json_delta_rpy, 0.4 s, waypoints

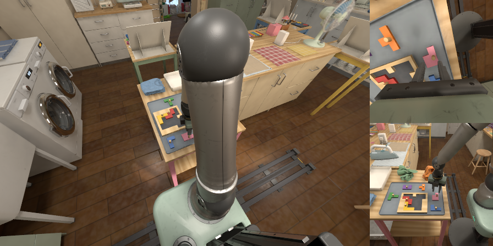R 369 -69 79, 0 0 -100, -97 26 0, 32. Camera 1 119 683, 55 -25 -80, -41 -91 0

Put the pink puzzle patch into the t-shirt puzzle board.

{"arm": {"position": {"x": -7.3, "y": -1.0, "z": -14.4}, "rotation": {"roll": -0.1, "pitch": 0.2, "yaw": 0.0}}}
